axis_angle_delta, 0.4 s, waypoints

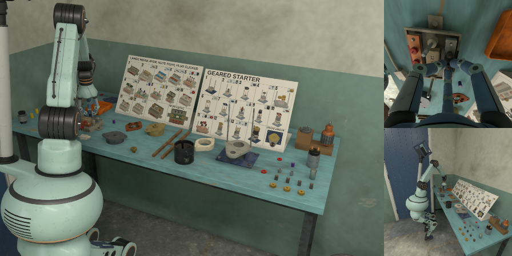R 371 227 51, -1 -1 -100, 92 -39 0, 9, tips 0 -12 147, 11 7 147, -11 7 147. Base. Camera -902 -898 783, 81 38 -44, 43 -90 1

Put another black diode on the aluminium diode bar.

gripper: 1.7; thumb: 0.0 -0.4 0.0; index: 0.3 0.2 0.0; middle: -0.4 0.2 0.0
